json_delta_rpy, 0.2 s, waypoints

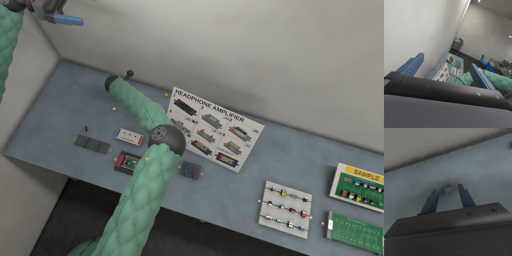R 979 31 41, 37 -3 -93, -8 -100 0, 48. L 894 26 660, 15 -99 -7, -98 -16 14, 110. Camera 374 -404 1230, 39 5 -92, 26 -96 5

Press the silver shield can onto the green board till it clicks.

{"right": {"position": {"x": 2.0, "y": 0.1, "z": -6.8}}, "left": {"position": {"x": -0.1, "y": -0.1, "z": 0.1}, "rotation": {"roll": 0.1, "pitch": -0.1, "yaw": 0.0}}}
